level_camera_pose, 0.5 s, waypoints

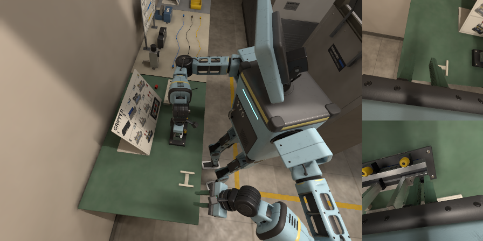R 37 871 464, 0 100 0, -12 0 -99, 8. L 113 748 100, -66 74 12, 17 0 98, 30. Base. Camera 984, 5 85 53, 100 -6 0
R509718366500600500488500401008 L528687275434574512517500598030 B500500500

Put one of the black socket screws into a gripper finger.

R509718366500600500421500439000 L528687275434574512518500598030
